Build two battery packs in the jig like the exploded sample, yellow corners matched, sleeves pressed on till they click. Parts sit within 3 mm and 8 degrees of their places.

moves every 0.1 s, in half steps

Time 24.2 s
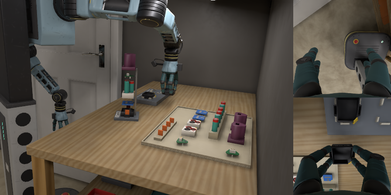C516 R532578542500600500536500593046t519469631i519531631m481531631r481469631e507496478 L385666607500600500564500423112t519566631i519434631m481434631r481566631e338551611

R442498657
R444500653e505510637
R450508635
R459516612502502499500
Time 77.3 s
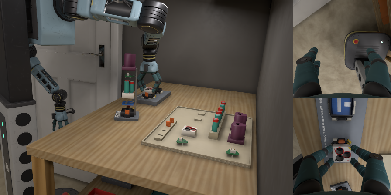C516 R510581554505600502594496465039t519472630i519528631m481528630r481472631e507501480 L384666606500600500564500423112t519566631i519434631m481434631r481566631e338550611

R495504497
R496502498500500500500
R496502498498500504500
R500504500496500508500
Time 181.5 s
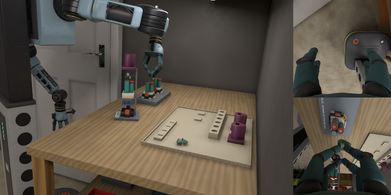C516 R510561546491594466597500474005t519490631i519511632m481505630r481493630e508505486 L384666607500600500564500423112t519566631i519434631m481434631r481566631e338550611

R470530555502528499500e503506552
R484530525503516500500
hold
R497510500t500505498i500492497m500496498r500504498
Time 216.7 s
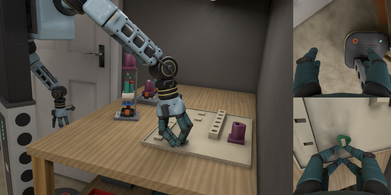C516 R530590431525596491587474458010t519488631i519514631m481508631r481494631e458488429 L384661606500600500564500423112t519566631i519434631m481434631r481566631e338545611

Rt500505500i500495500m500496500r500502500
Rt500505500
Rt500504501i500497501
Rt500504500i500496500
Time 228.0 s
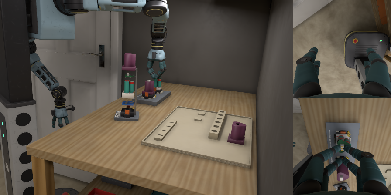C516 R518569576501600499594499465005t519489632i519511632m481507631r481494631e509486505 L384661606500600500564500423112t519566631i519434631m481434631r481566631e338545611

Rt500495500i500504500m500504500r500496500
Rt500493499i500507499m500507500r500491500
R499498498t500495499i500505499m500507500
Rt500498499i500502499r500494500
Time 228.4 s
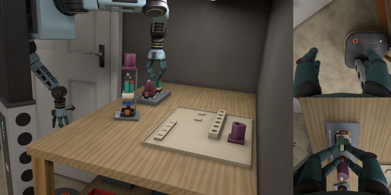C516 R518569576501600499594499465017t519483631i519517631m481513631r481487631e509486506 L384661606500600500564500423112t519566631i519434631m481434631r481566631e338545611

Rm500503500
Rt500501500i500499500r500498500
hold
R501490494502496499500
R504474489500490497500
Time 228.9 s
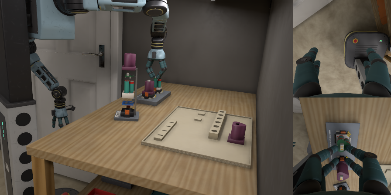C516 R518569576501600500594499466016t519484631i519516631m481516631r481484631e509486505 L384661607500600500564500423112t519566631i519434631m481434631r481566631e338545611

R515466467501476494500t500487500i500513500m500513500r500487500e503476469
R533468435499460493500t500481500i500519500m500519500r500481500
R551480400498448491500i500517500
R565490373498442491500
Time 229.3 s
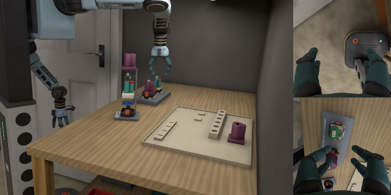C516 R522564567505600500599495484047t519468631i519531631m481531631r481469631e510483496 L384661607500600500564500423112t519566631i519434631m481434631r481566631e338545611

R574494359498440491500
R577498353497438490500e478504374
R576500352494438489500e468504377
R577500353493438488500e462508389
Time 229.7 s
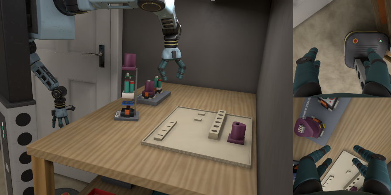C516 R535564544510599502598490519053t519465631i519535631m481535631r481465631e506483474 L384661606500600500564500423112t519566631i519434631m481434631r481566631e338545611

R577500353493438488500
R577498353493438488500
R577500350490440488500
R579500349490440488500
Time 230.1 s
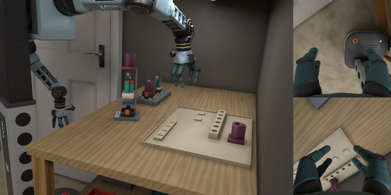C516 R549564516516599503581485556053t519465631i519535631m481535631r481465631e498486457 L384661606500600500564500423112t519566631i519434631m481434631r481566631e338545611

R579500349487440487500
R579498352487440487500
R579498352487440487500
R580498351486440486500
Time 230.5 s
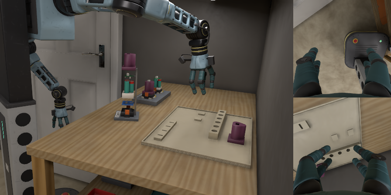C516 R562564491521598504556484581053t519465631i519535631m481535631r481465631e490490448 L384661606500600500564500423112t519566631i519434631m481434631r481566631e338545611

R579498349484440487500
R579498349483440485500
R579502352483442485500
R578510355483442485500
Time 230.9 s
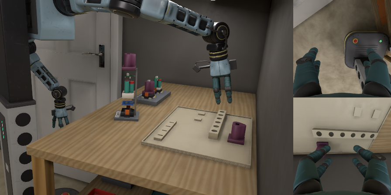C516 R575565466527596505524489596053t519465631i519535631m481535631r481465631e488490446 L384661606500600500564500423112t519566631i519434631m481434631r481566631e338545611

R570522370483442485500
R558540394480442485500
R541548426482450487500
R525546457486466488500
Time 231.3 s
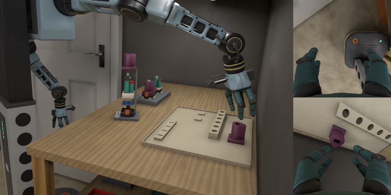C516 R583570450531595505495496600054t519465631i519535631m481535631r481465631e494491453 L384661606500600500564500423112t519566631i519434631m481434631r481566631e338545611

R511536481
hold
R500508500497498497500
R498500501
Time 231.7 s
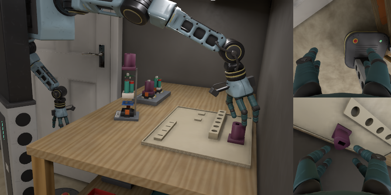C516 R585575448533594504487500599054t519465631i519535631m481535631r481465631e497493456 L384661606500600500564500423112t519566631i519434631m481434631r481566631e338545611

hold
hold
R496506501
R496516501502500499500
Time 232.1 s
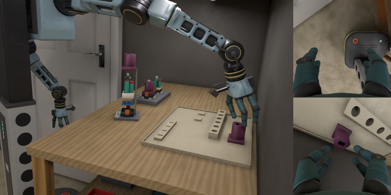C516 R585576448534594504487500599054t519465631i519535631m481535631r481465631e497493456 L384661606500600500564500423112t519566631i519434631m481434631r481566631e338545611

R494524499
R494528499
R497522500
R497516500t500506500i500494500m500494500r500506500
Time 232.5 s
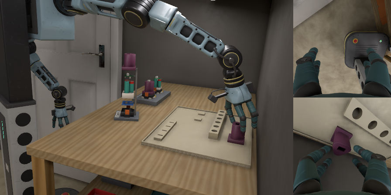C516 R585580448534594505487500599053t519465631i519535631m481535631r481465631e498495457 L384661606500600500564500423112t519566631i519434631m481434631r481566631e338545611

R497508500t500512500i500488500m500488500r500512500
R497504500t500512500i500488500m500488500r500512500
Ri500492500m500492500
R497500503t500506498i500488497m500490497r500511497
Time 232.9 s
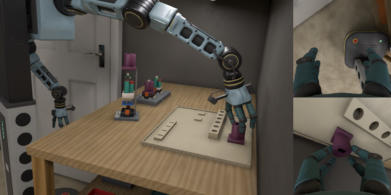C516 R585581448534594505487500599038t519474631i519528632m481523631r481477631e498496458 L384661606500600500564500423112t519566631i519434631m481434631r481566631e338545611

Rt500518493i500469488m500475489r500526489
R498496501t500528487i500455476m500462478r500538478
R497480500t500529487i500456476m500469481r500531481
R496458501t500532486i500452473m500477486r500522486
